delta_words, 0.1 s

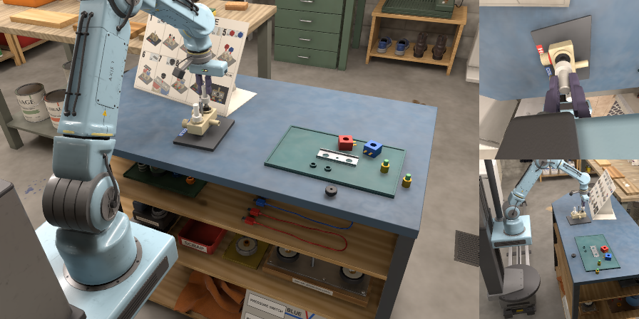R -127 541 1091, 0 100 -1, 93 0 -36, 14. Base. Camera 675, -2 59 81, 100 3 0

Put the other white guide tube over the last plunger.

R down 15 tipaway 0 close 14
